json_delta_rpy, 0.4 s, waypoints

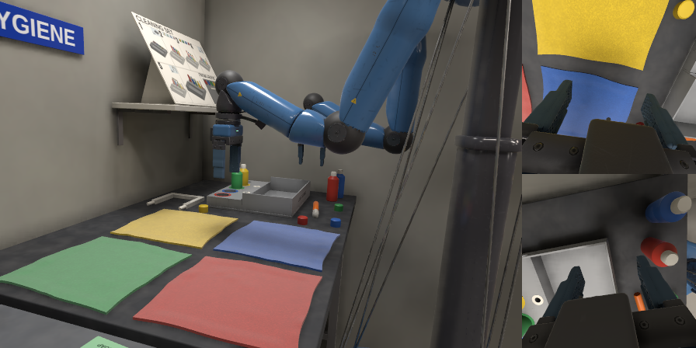R 367 -341 144, 0 -21 -98, -100 -1 0, 71. L 513 141 161, 0 0 -100, 0 -100 0, 94. Base. Camera 149 1000 312, 29 -94 -17, -95 -31 4

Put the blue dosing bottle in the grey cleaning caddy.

{"right": {"position": {"x": -85.9, "y": -45.9, "z": -12.3}, "rotation": {"roll": -0.9, "pitch": 0.4, "yaw": -7.3}}, "base": {"forward": 0.1, "left": 0.0, "turn_left": 0.0}}
